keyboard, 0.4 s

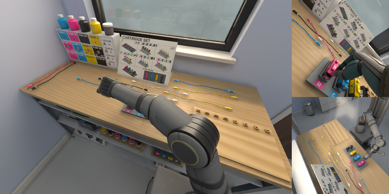R -95 450 428, 2 100 7, 42 -7 91, 0, tips 13 33 105, 14 45 106, 5 38 53. Base. Camera 553, 0 72 70, 100 0 0

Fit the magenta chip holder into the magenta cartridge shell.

> a1 f5 s1 i2 e1
